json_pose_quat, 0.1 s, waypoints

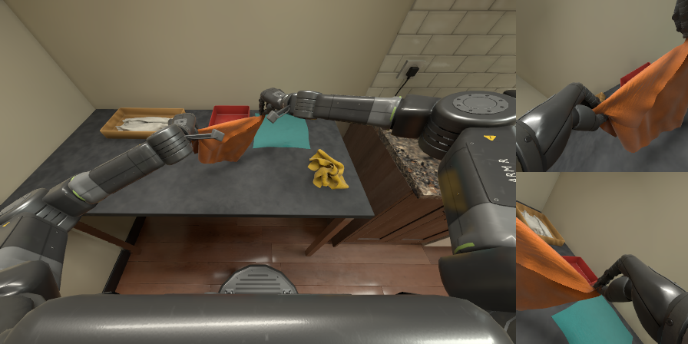R 651 -17 204, 40 28 -87, 71 50 49, 0, tips 12 45 124, 21 47 125, 8 53 127, -13 47 122, -28 49 109. L 523 213 197, 42 9 -90, -88 -19 -43, 0, tips 14 -45 123, 22 -51 126, 4 -46 125, -13 -47 122, -28 -49 109. Base. Head 0 53. Camera 69 1 593, 60 0 -80, 0 -100 0
{"right": {"position": [0.651, -0.017, 0.204], "rotation": [0.118, 0.444, 0.859, 0.226], "gripper": 0.000, "thumb": [0.012, 0.045, 0.124], "index": [0.021, 0.047, 0.125], "middle": [0.008, 0.053, 0.127], "ring": [-0.013, 0.047, 0.122], "little": [-0.028, 0.049, 0.109]}, "left": {"position": [0.523, 0.213, 0.197], "rotation": [0.171, -0.757, 0.615, -0.141], "gripper": 0.000, "thumb": [0.014, -0.045, 0.123], "index": [0.022, -0.051, 0.126], "middle": [0.004, -0.046, 0.125], "ring": [-0.013, -0.047, 0.122], "little": [-0.028, -0.049, 0.109]}, "base": [0.000, 0.000, 0.000], "head": [0.000, 0.918]}

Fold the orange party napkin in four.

{"right": {"position": [0.642, -0.023, 0.192], "rotation": [0.125, 0.474, 0.841, 0.227], "thumb": [0.020, 0.078, 0.105], "index": [0.019, 0.029, 0.115], "middle": [0.005, 0.039, 0.119], "ring": [-0.013, 0.048, 0.122], "little": [-0.028, 0.050, 0.110]}, "left": {"position": [0.514, 0.208, 0.186], "rotation": [0.145, -0.762, 0.620, -0.121], "thumb": [0.019, -0.075, 0.106], "index": [0.019, -0.028, 0.115], "middle": [0.005, -0.037, 0.120]}, "base": [0.001, 0.000, 0.000]}
